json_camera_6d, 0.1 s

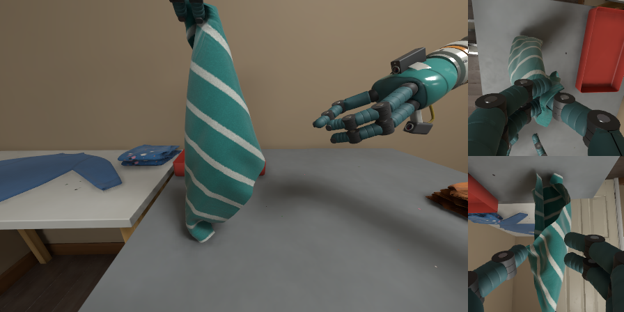R 161 -51 259, -86 45 25, -4 42 -91, 36, tips 0 -27 145, 12 26 147, -12 26 147. L -58 -196 203, -1 83 56, -5 -56 83, 0, tips 0 4 146, 12 -3 146, -12 -5 148. Base. Head 0 22. Camera 1080, 0 -93 -37
{"right": {"position": [0.161, -0.051, 0.259], "rotation": [0.508, 0.789, 0.345, -0.042, 0.422, -0.906], "gripper": 0.036, "thumb": [0.000, -0.027, 0.145], "index": [0.012, 0.026, 0.147], "middle": [-0.012, 0.026, 0.147]}, "left": {"position": [-0.058, -0.196, 0.203], "rotation": [-0.999, 0.020, -0.048, -0.051, -0.556, 0.830], "gripper": 0.000, "thumb": [0.000, 0.004, 0.146], "index": [0.012, -0.003, 0.146], "middle": [-0.012, -0.005, 0.148]}, "base": [0.000, 0.000, 0.000], "head": [-0.001, 0.383]}

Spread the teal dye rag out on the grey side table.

{"right": {"position": [0.161, -0.051, 0.259], "rotation": [0.508, 0.789, 0.345, -0.042, 0.422, -0.906], "gripper": 0.036, "thumb": [0.000, -0.027, 0.146], "index": [0.012, 0.027, 0.147], "middle": [-0.012, 0.026, 0.147]}, "left": {"position": [-0.058, -0.196, 0.203], "rotation": [-0.999, 0.020, -0.048, -0.052, -0.556, 0.830], "gripper": 0.000, "thumb": [0.000, -0.029, 0.123], "index": [0.012, 0.023, 0.131], "middle": [-0.012, 0.024, 0.131]}, "base": [0.000, 0.000, 0.000], "head": [-0.001, 0.383]}
